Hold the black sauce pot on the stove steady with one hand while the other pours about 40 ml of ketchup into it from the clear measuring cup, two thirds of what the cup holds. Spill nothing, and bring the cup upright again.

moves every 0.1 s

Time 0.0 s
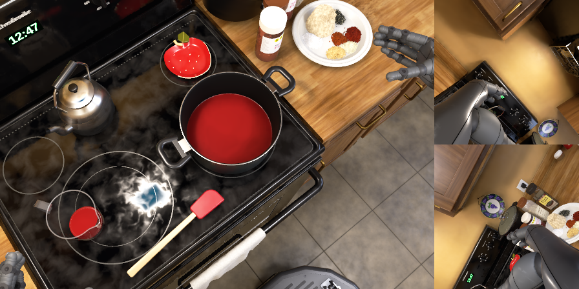C569 R581665354400498508508523597096t515488623i521606624m504606625r487607622l472604602e687706309 L445649253538500592592502462096t515512623i521394624m504394625r487393622l472396602e475725191

R500499500 L500499500
Lt500501499i500498499
Lt500508497i500491496m500495498r500498499
Lt499515492i500484491m500490494r500492495l499495497
Lt501520487i500478485m500481487r500485490l499489492
Lt502518486m500481486r500483488l498482484
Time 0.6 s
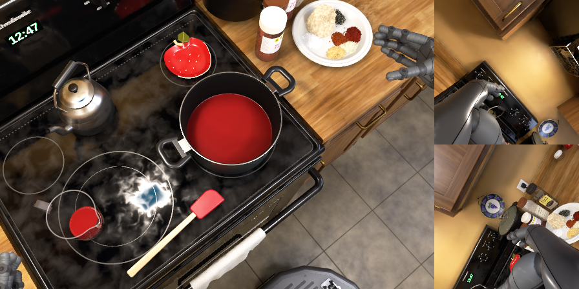C569 R581665354400498508508523597096t515488623i521606624m504606625r487607622l472604602e687706309 L445649253538500592592502462096t515525616i521381618m504384620r487386617l471391599e475725191

L500500499t500511490i500489489l499486487
Lt499506494m500493494r500492494
Lr500494495l499496495
Li500501501m500501501r500498498l500499499
R498500501500500499500 L497500501499500501500t500495505i500506505m500505505r500505504l502505505
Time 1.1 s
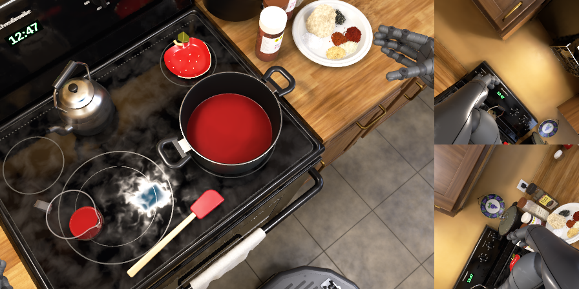C569 R581665354400498508508523597096t515488623i521606624m504606625r487607622l472604602e687706309 L445649253538500592592502462096t515536607i521370607m504370609r487371606l470377586e476725191

R494501504501499496500 L492502503496499501500r500505504
R488504510502498492500 L483508508492498503500i500506505m500506505r500504504l501504505
R482507517504496488500 L474515512487497504500t500496503i500505504m500506504r500504503
R478512520504494485500 L468524515484496506500i500504503l500501501
R474515519505493484500 L466533514482496506500t500497502
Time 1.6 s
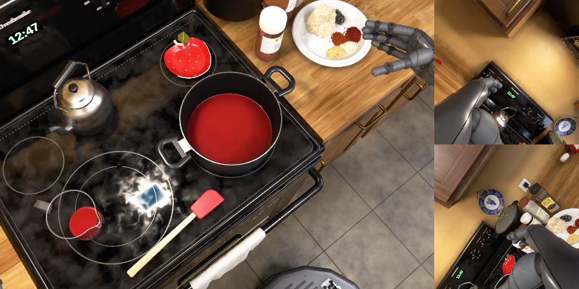C569 R575668360401512504506518598096t515488623i521606624m504606625r487607622l472604602e684700314 L436655257535516592593501464096t515530613i521379615m504379616r487378612l472384593e473720188

R472520516505491484500 L469542513482497506500t500497502r500501501
R472523512506490484500 L473547510484498505500t500499500i500502501m500501500
R473527510506490485500 L478550508486499505500t500496502i500504502m500502501
R474531508507489486500 L481552505487500504500t500499500i500501500m500500501
R475536507507489487500 L485553504488500504500i500499499m500499500
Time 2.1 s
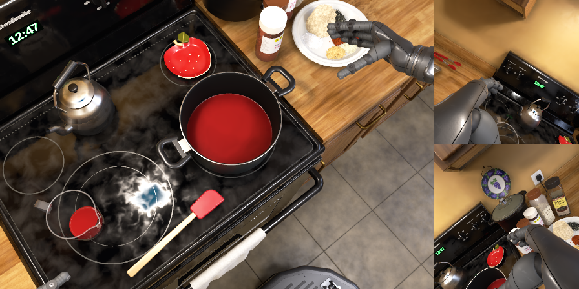C569 R561681365408537490493509599096t515488623i521606624m504606625r487607622l472604602e670704321 L423679262530542586594501466096t515525615i521383617m504381617r487379613l472384594e473721184

R475540505508488487500 L487554503489500504500
R477540504507489488500 L489552503490500503500
R480538503507490490500 L490547502492500502500i500499500
R485530502505492492500 L493536501494500502500
R490521500504494495500 L496524500496500502500
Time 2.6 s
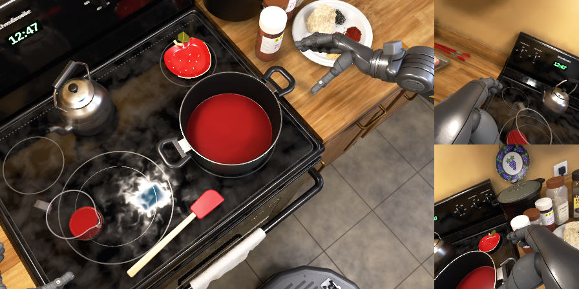C569 R551701367419555480476501597096t515488623i521606624m504606625r487607622l472604602e661709324 L417703263528555578594500466096t515526615i521380615m504379617r487379613l472384593e476727181

R495510500502497497500 L498511500
L500503500499500500500
hold
hold
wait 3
R502498499 L502497499
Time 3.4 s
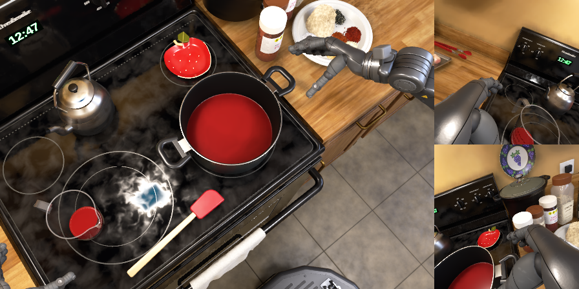C569 R550703367421557479474500597096t515488623i521606624m504606625r487607622l472604602e660710324 L416707263528557577594500466096t515526615i521380615m504379617r487379613l472384593e477727181

hold
R502498499
hold
hold
R503501506 L503502507500501500500t500498502i500504503m500504503r500503502l500503503
R504504513 L505506516t500496503i500502501m500501500r500505504
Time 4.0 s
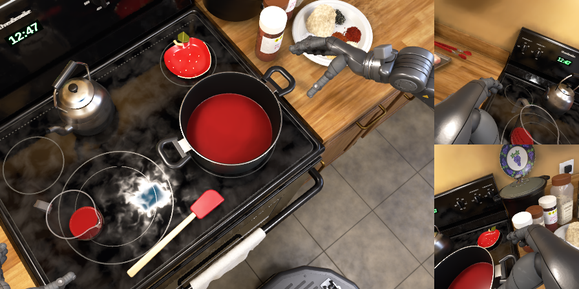C569 R550703368421557479474500597096t515488623i521606624m504606625r487607622l472604602e660709324 L417707264528557577594500466096t515526615i521381616m504380617r487380613l472385594e477727181

R503511520 L508515525500502500500i500502501m500502500
R499518521 L509523529t500500501i500503502m500503502r500502501
R492526513 L510533527500501501500t500499501i500501501m500501501r500501500
R484528502 L510537524t500498500i500502501
R481530494 L510536523t500499500i500501501m500501501
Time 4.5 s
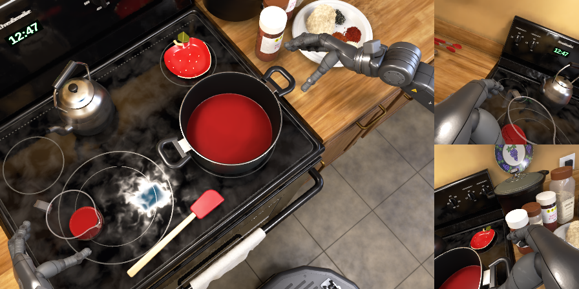C569 R548713375421557478474500596096t515488623i521606624m504606625r487607622l472604602e657713324 L421719276530558576593500464096t515522618i521384618m504383619r488384616l472387596e481733187

R481529493 L511532525t500499500m500501500
R486526495 L510523524t500496502i500503502m500502501
R489522496 L510517523t500500501i500501500m500501500
R494515498 L507508517t500501500m500500501
R496509498 L506504511
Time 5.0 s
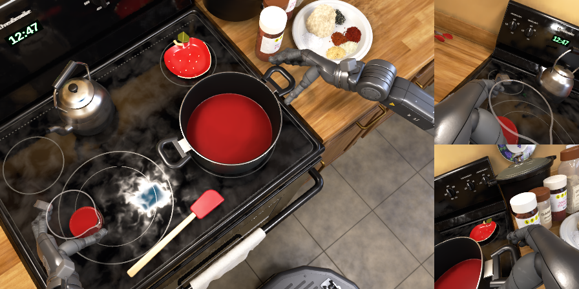C569 R541725373421557478474500597096t515488623i521606624m504606625r487607622l472604602e652718323 L425730287530558576593500464096t515520619i521386619m504384619r488384616l472387596e485738193

R499504498 L503501505t500501499
hold
hold
hold
Rt500502501i500498501m500497500r500497500l500498501 Lt500498501i500501501m500504502r500502502l500502502
Rt500505501i500495501m500495500r500495500l500497502 Lt500496502i500504502m500506503r500504503l500505503
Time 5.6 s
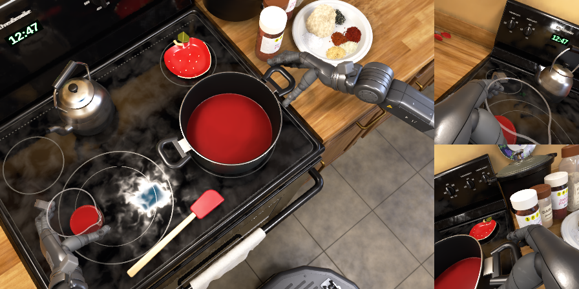C569 R540726373421557479474500597096t515488623i521605624m504606625r487606622l472604602e652719322 L426731289529558576593500464096t515521618i521386619m504385620r488384616l472388597e486738194

Rt500504501m500495500r500495500 Lt500496503i500504503r500505503l500504503
Rt500506501i500494501m500495500r500495500 Lt500497502i500504503m500505503r500506503l500504503
Rt500506500i500495500m500495500r500495500l500497502 Lt500501500i500504503m500505503r500506503l500505503
Ri500495500m500495500r500495500l500497502 Li500499499l500505503
Rt500504500i500496500m500495500r500495500l500497502 Li500498498m500505501r500505501l500504503
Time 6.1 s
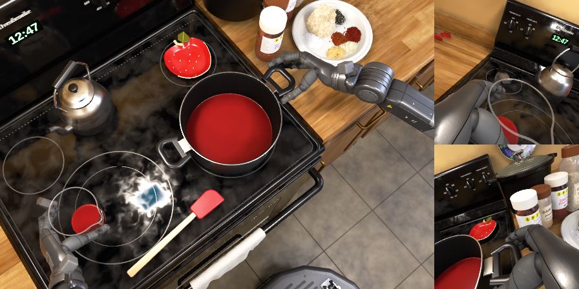C569 R540726373421557479474500597084t515498624i521596626m504598625r488598622l472599605e652719322 L426731289529558576593500464096t515519620i521389622m504393625r488393621l472396602e486738194

Rt500505500i500496500m500495500r500495500l501497502 Lm500505500r500505500l500501501
Rt500506500i500496500m500495500r500495500l501496502 Lr500505500
Ri500501500m500495500r500495500 Lm500505500r500505500l500501501
Rt500502500m500495500r500495500l500495502 Lm500505500r500506500l500502501
Rt499500500m500495500r500495500 Lm500505500r500506500l500503502
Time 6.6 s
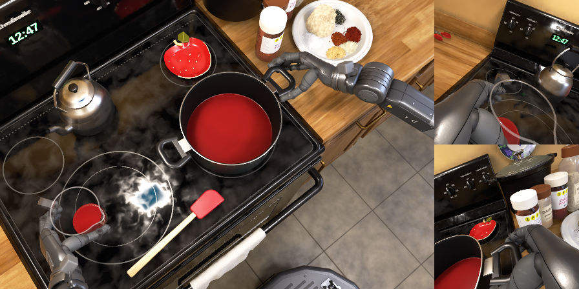C569 R540726373421557479474500597075t515502624i521595625m504590625r488590622l473594607e652719322 L426731289529558576593500464096t515520620i521391623m504401625r488401621l472398604e486738194

R500499500t500499500m500495500r500495500l500496501 Lm500505500r500506500l500501500
Rm500495500r500495500l500496501 Lm500505500r500506500
Rm500495500r500495500l500494501 Lm500505500r500506500l500503501
Rm500495500r500495500l500494500 Lm500505500r500506500l500506503
Rm500495500r500495500l500495500 Lm500505500r500506500l500506502
